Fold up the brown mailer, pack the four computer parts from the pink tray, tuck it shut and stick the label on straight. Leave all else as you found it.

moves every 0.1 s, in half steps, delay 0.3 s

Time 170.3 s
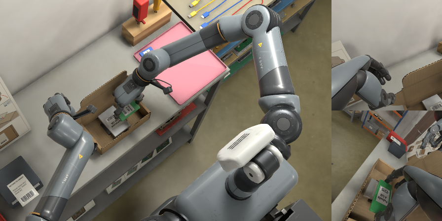C567 R502863402501600500417501445048t517505623i528595624m506545564r486543556e591764426 L461835388526594522565500424029t516476623i526430625m506430624r487459567e450786268

R496546505
R499530504
R497514503
hold
R500500500
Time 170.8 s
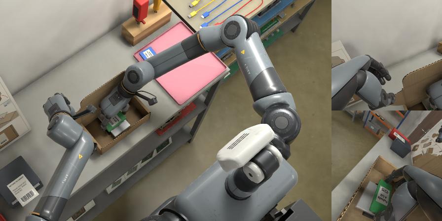C567 R493875398500600500418500443048t517505623i528595624m506545564r486543556e581775425 L461835388526594522565500424029t516476623i526430625m506430624r487459567e450786268

hold
hold
hold
Rt501510499i499488501
Rt500501500i500499500
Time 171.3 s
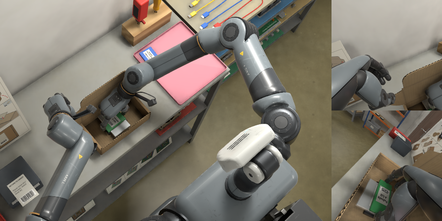C567 R493877398500600500418500443048t517505623i528595624m506545564r486543556e581777425 L461835388526594522565500424029t516476623i526430625m506430624r487459567e450786268

Rt500499500i500501500
Rt500498500i500501500
Rt500498500i500501500
Rt500497500i500502500
R500498500t500492501i500504501m500499504r500499504
Ri500501501m500500506r500498506
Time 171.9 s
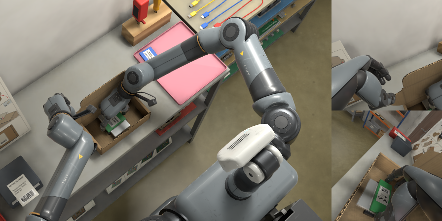C567 R493877398500600500418500443051t516504623i528597624m506545564r486543556e581777425 L461835388526594522565500424029t516476623i526430625m506430624r487459567e450786268

Rm500500506r500497507
Rt501498500i500497500m500500506r500499506
Rm500499505r500500504
Rm500499504
R501486498r500500502
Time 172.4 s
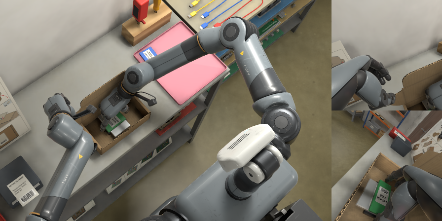C567 R493877398500600500418500443061t516495624i528600625m506545568r487541561e581776425 L461835388526594522565500424029t516476623i526430625m506430624r487459567e450786268

R501464498r500500501
R501460498
R501478498
hold
hold
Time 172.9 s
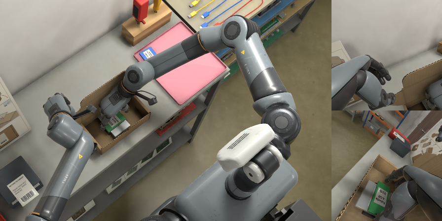C567 R493874398499600500418500443060t517494624i528598625m506544574r487540567e581774425 L461835388526594522565500424029t516476623i526430625m506430624r487459567e450786268

hold
R523466507t500505500i500494500
R549438514498502499500t500510498i499488496
R569448534500506500500t500511494i499488493
R580480551500510500500t500511489i499488487
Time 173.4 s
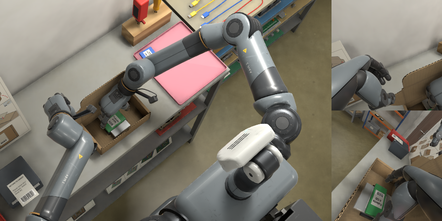C567 R493871398500600500418500443060t517494624i528599625m506544574r487540567e582771425 L461835388526594522565500424029t516476623i526430625m506430624r487459567e450786268

R583496563498510499500t500512486i499489488
R585502564498510499500t500511489i499489491
R582500564500510500500t500511494i499490496
R582500561500510500500t500502500i500499499
R579500564498510499500t500508498i499493498m500500498r500500498
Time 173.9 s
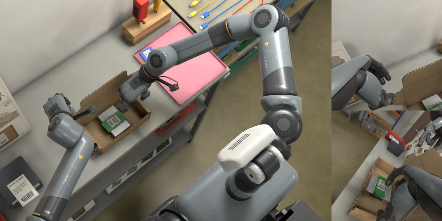C567 R511862408500600500415500448034t517511614i527579613m506544574r487540567e601763427 L462835388526594523565500424029t516476623i526430625m506430624r487459567e450786268

R573502569498510499500t500503499i500498500m500500501r500500501
R542504582500508500500t500504498i499494499m500500499r500500499
R508506594501506498500t500498500i500501501m500500501r500500501
R482508599t500499500i500499500
R470510598t500500501i500502501m500500501
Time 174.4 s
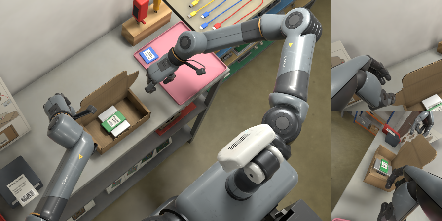C567 R533862426499600500410499457017t517523607i526569608m506544574r487540566e623763424 L461835388526594523565500424029t516476623i526430625m506430624r487459567e450786268

R467514596
R471520594500502500500
R472536590
R474548578
R483534546
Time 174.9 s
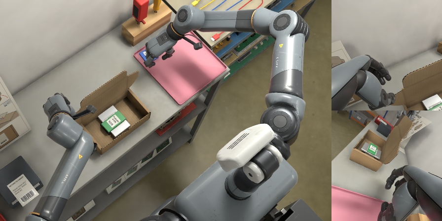C567 R529864452500600500409500459017t517523608i526569609m506544575r487540567e614771427 L461835388526594522565500424029t516476623i526430625m506430624r487459567e450786268

R494512516
hold
hold
hold
R500502500
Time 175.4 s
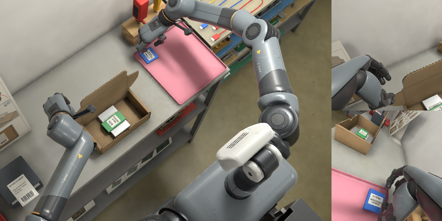C567 R524873468500600499409500460017t517523608i526569609m506544575r487540567e600783428 L461836389526594522565500424029t516476623i526430625m506430624r487459567e450786268

hold
R500502500
hold
R501500498
hold
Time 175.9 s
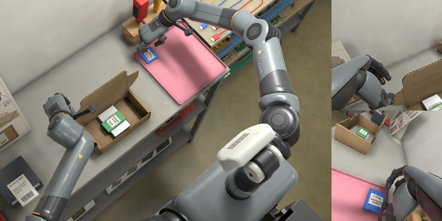C567 R524873468500600500408500460017t517523608i526569609m506544575r487540567e600783428 L461835389526594522565500424029t516476623i526430625m506430624r487459567e450786268

hold
R498530499
R497558497
R498554499
R499532502
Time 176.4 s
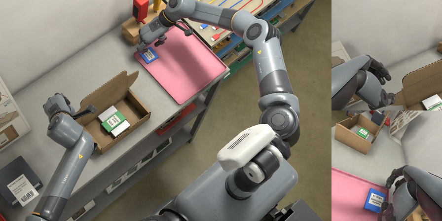C567 R524873468500600500408500460017t517523608i526569609m506544575r487540567e600783428 L461835388526594522565500424029t516476623i526430625m506430624r487459567e450786268

R500522500
R503520497e495508496
R511512499e503500500
R521510500
R528510501
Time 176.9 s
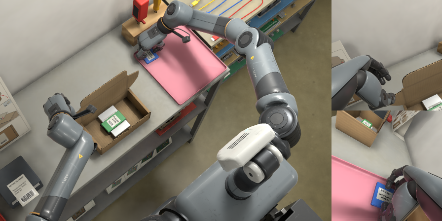C567 R524884468500600499408500460017t517523608i526569609m506544575r487540567e596792426 L461835388526594522565500424029t516476623i526430625m506430624r487459567e450786268

R528506501
R521496500i500501501
R510484501
R502484501
R500492500
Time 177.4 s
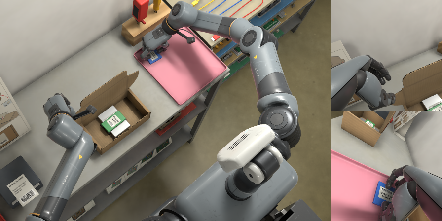C567 R529884468500600500408500460016t518524607i526569609m506544575r487540567e599791427 L461835388526594523565500424029t516476623i526430625m506430624r487459567e450786268

hold
hold
hold
hold
R500498500
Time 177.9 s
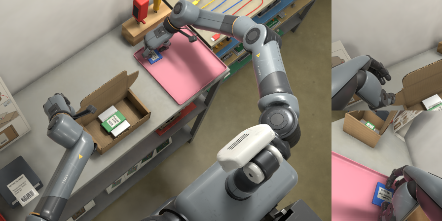C567 R530882468500600500408500460017t517523608i526570609m506544575r487540567e601788427 L461835388526594522565500424029t516476623i526430625m506430624r487459567e450786268

hold
R500498500
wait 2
R500492500t500497500i500502500
R498484499500498500500t500492500i501508500
R498482499500496500500t500488506i501513506
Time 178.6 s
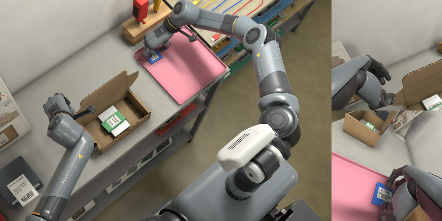C567 R530882468500600500408500460017t517523608i526570609m506544575r487540567e601788427 L461835388526594522565500424029t516476623i526430625m506430624r487459567e450786268

R498482499500496500500t500486512i501515512
R498482499500496500500
R498482499500496500500
R500484500500496500500
R500484500500496500500t500498501
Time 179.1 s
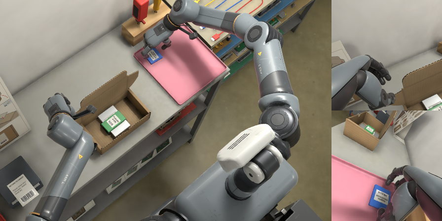C567 R529878468500600500409500458039t517509617i527586619m506544575r487540567e602786428 L461835388526594522565500424029t516476623i526430625m506430624r487459567e450786268

R500482500500496500500
R497482500500496500500t500499500
hold
hold
hold
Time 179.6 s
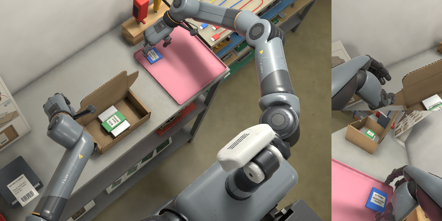C567 R529873468500600500411500454044t517505620i527588621m506544575r487540567e602783428 L461835388526594522565500424029t516476623i526430625m506430624r487459567e450786268

R493530499
R487558499
R489556498
R494534500
R500514500
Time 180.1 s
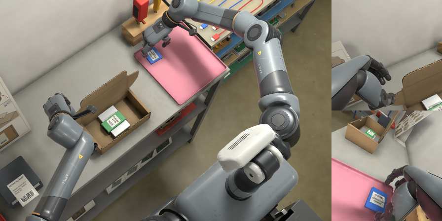C567 R528877468500600500411500454044t517505620i527588621m506544575r487540567e601784428 L461835388526594523565500424029t516476623i526430625m506430624r487459567e450786268

hold
hold
hold
Rt500502497i500497496
Rt500505493i500495493
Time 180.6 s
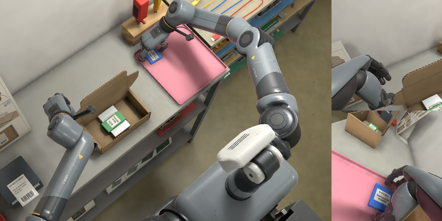C567 R527883468500600500411500454044t517505620i527588621m506544575r487540567e597791427 L461835388526594523565500424029t516476623i526430625m506430624r487459567e450786268

Rt500505493i500495493
Rt500505493i500495493
Rt500505494i500495494
Rt500505495i500495496
Rt500505497i500496498
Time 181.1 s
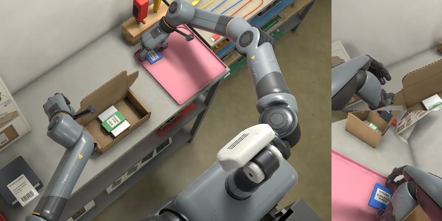C567 R527883468500600500411500454036t517510613i527582614m506544575r487540567e597791427 L461835388526594522565500424029t516476623i526430625m506430624r487459567e450786268

R500500500t500505499i500496500
Rt500505500i500495500
Rt500505500i500495500
Ri500495500
Ri500495500
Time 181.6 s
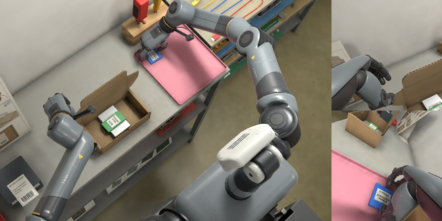C567 R527883468500600500411500454025t517517608i526575609m506544575r487540567e597791427 L461835388526594522565500424029t516476623i526430625m506430624r487459567e450786268

Rt500502500i500495500
Rt500502500i500495500
Rt500503500i500495500
Rt500504500i500495500
Rt500504500i500495500
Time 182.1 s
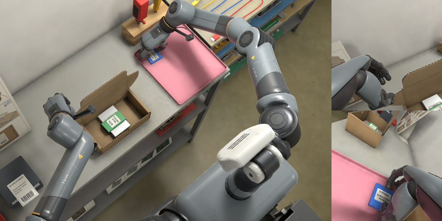C567 R527883468500600500411500454016t518522608i526567609m506544575r487540567e597791427 L461835388526594522565500424029t516476623i526430625m506430624r487459567e450786268

Rt500504500i500495500
Rt500504500i500495500
Rt500504500i500494500
Rt500504500i500494500
Rt500503500i500494500
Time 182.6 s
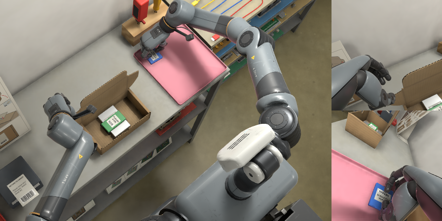C567 R527883468500600500411500454007t518528608i525559609m506544575r487540567e597791427 L461835388526594522565500424029t516476623i526430625m506430624r487459567e450786268

Rt500504499
Rt500505499
Rt500505500
R500502500t500505500
R500506500t500504500
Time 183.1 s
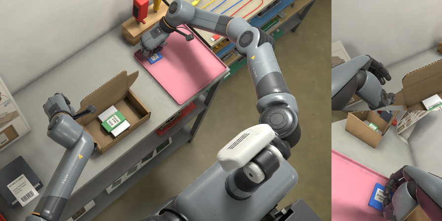C567 R527883468500600500411500454000t518533608i524551609m506544575r487540567e597791427 L461835388526594522565500424029t516476623i526430625m506430624r487459567e450786268

R500508500t500505500
R500508500t500500499i500499499
R500508500t500503498i500496497m500500499r500500499
R501510498t501506497i500493496m500500497r500500497
Rt501508496i499492495
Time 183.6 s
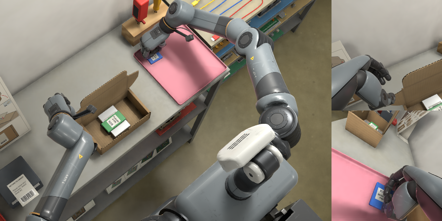C567 R527884468500600500411500454000t518539608i524551609m506544575r487540567e597792426 L461835388526594522565500424029t516476623i526430625m506430624r487459567e450786268

R502508501m500500497r500500497
Rm500500497r500500497
Rm500500497r500500497
Rm500500497r500500497
Rm500500497r500500497
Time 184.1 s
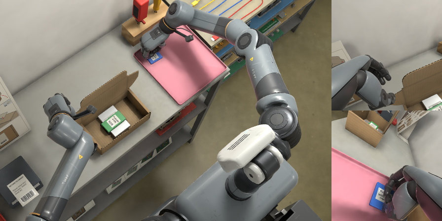C567 R527885468500600500411500454000t517540606i524549607m506544571r487540563e596793426 L461835388526594523565500424029t516476623i526430625m506430624r487459567e450786268

R502506501t502506498i500494497
R503496500t501498503i500503503m500500501r500500501
R503484500t500482509i502521509m500500505r500500505
R500474500t498471510i502529510m500500506r500500507
R500472500t500474507i503531507m500500506r500500506
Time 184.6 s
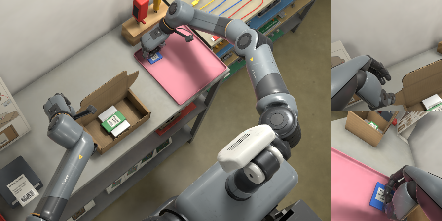C567 R527885468500600500411500454000t517540606i524549608m506544567r487540559e596793426 L461835388526594523565500424029t516476623i526430625m506430624r487459567e450786268

R501482498
Rt501492500
Rt500496500
hold
hold
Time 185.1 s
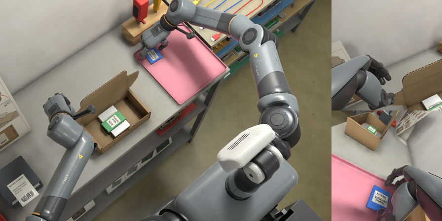C567 R527879467500600500411500454036t517511617i527584618m506544575r487540567e599789427 L461835388526594523565500424029t516476623i526430625m506430624r487459567e450786268

R500500500
hold
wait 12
R502512501
R503522503
R503524500
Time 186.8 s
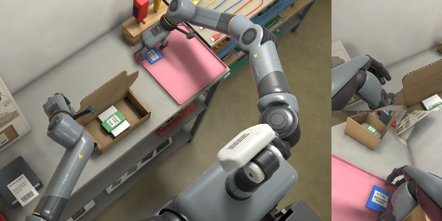C567 R527880468500600500411500454040t517508617i527585618m506544575r487540567e598789427 L461835388526594522565500424029t516476623i526430625m506430624r487459567e450786268

R502518501
R500510500
hold
hold
Rt500499501
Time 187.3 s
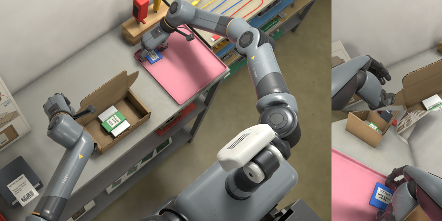C567 R527884468500600500411500454040t517508616i527585618m506544575r487540567e597792426 L461835388526594522565500424029t516476623i526430625m506430624r487459567e450786268

Rt500502497i500497496
R502510501t501505493i500495493
R500512500t500505493i500495493
R500510500t500505494i500495494
R500506500t500501501i500499501
Rt500503502i500497502m500500499r500500499
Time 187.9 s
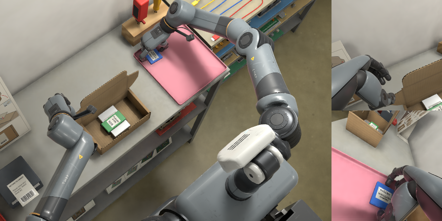C567 R527884468500600500411500454036t517510614i527582614m506544575r487540567e597793426 L461835388526594523565500424029t516476623i526430625m506430624r487459567e450786268

Rt500505502i499494501m500500497r500500497
Rt501506500i500494499
Ri500494498m500500497r500500497
Rt501506499m500500497r500500497
Rm500500497r500500497
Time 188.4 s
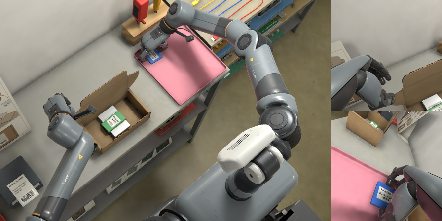C567 R527885468500600500411500454032t517513611i527580612m506544574r487540566e596794426 L461835388526594523565500424029t516476623i526430625m506430624r487459567e450786268

hold
Rm500500497r500500497
hold
hold
R501494498m500500497r500501498
R501482498
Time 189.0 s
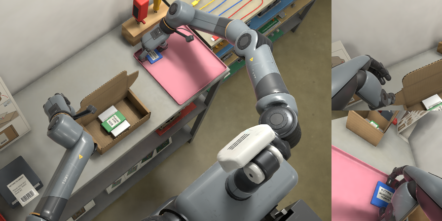C567 R527885468500600500411500454032t517513610i527579611m506544569r487540560e596794426 L461835388526594523565500424029t516476623i526430625m506430624r487459567e450786268

R502468494
R503458484500498500500m500501498r500501499e522452508
R508448473e530440511
R510442461500498500500
R514444448
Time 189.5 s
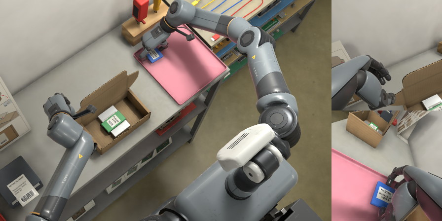C567 R527882468500600500411500454032t517513611i527579611m506544565r487541557e598790427 L461836389526594522565500424029t516476623i526430625m506430624r487459567e450786268

R516452437499496502500
R520470419497494500500
R522486405
R523494398498496499500
R517494398500494500500
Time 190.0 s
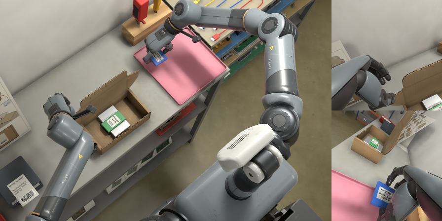C567 R530868456500600501412500452032t517513611i527579611m506545563r487542557e610774428 L461835388526594522565500424029t516476623i526430625m506430624r487459567e450786268

R492496406
R460498415497496500500
R434500424
R422500431
R416500435
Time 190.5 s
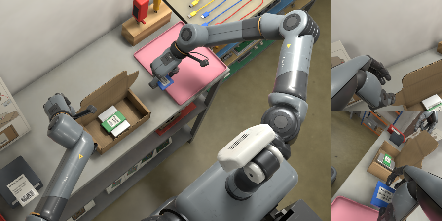C567 R534866430500600501414500448032t517513611i527579611m506545563r487542557e621766425 L462835388526594522565500424029t516476623i526430625m506430624r487459567e450786268

R418500436500498500500
R419498434
R421500436
R426510445502500501500
R433526458
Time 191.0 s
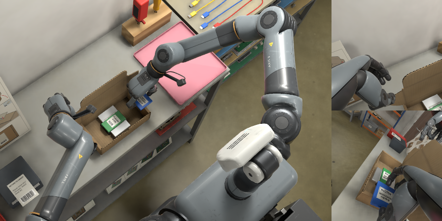C567 R513866411500600500415500447032t517513611i527579611m506545563r487542557e603766428 L461835388526594522565500424029t516476623i526430625m506430624r487459567e450786268

R453542475
R474554490
R490546502
R498530506
R499516504
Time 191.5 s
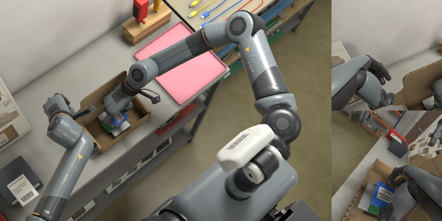C567 R495871398501600500416501446032t517513611i527579611m506545563r487542557e583770425 L461835388526594522565500424029t516476623i526430625m506430624r487459567e450786268

hold
hold
hold
R500496500t501505499i500495499r500501500
R500492500t500502500i500498500r500501500
